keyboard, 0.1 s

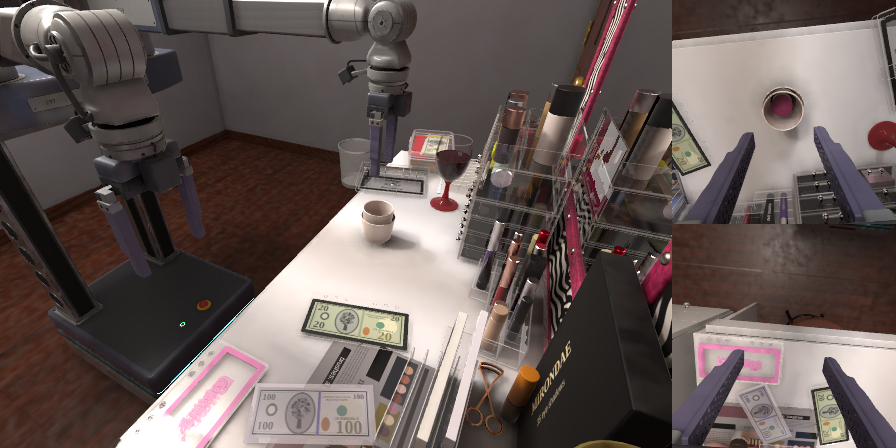R -223 288 366, 0 100 0, 47 0 88, 80. L 86 288 621, 0 100 0, 47 0 88, 60. Camera 468, -1 57 82, 100 1 0

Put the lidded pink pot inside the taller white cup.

esc
